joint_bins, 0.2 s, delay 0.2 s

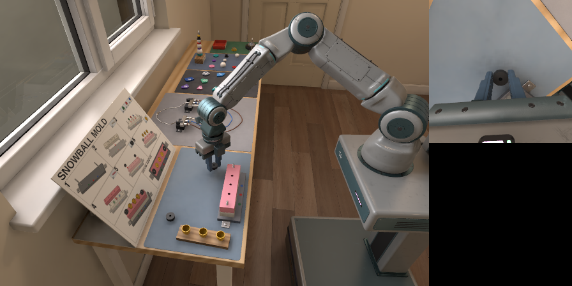R joints 33 57 51 93 -52 56 -94, 618 0 35, 0 0 -100, -77 -64 0, 26. Torso joints 474. Base. Camera 556 713 740, 6 -76 -64, -100 -6 -3

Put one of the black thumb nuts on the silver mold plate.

132 126 136 129 128 134 102 30 128 128 128 128
